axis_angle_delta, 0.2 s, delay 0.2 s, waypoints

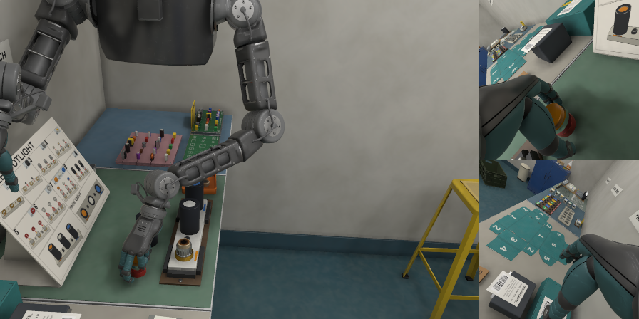R 679 -162 1163, 0 0 -100, 100 0 0, 96, tips 15 -12 123, 21 106 124, 4 106 125, -13 107 122. L 474 18 838, 0 -1 -100, -94 34 0, 67, tips 15 -6 124, 23 -88 125, 7 -89 124, -10 -41 63. Base. Camera 1300 267 1626, -88 0 -48, -3 100 5

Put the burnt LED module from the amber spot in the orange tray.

right position: 0.0 -0.1 0.1
left position: 0.0 0.0 6.0; rotation: 0.18 -0.32 -0.93 0.4; gripper: 5.1; thumb: 0.0 -0.8 0.0; index: 0.0 0.8 0.0; middle: 0.0 0.8 0.0; ring: 0.0 0.0 0.3
base: 0.0 0.0 0.0
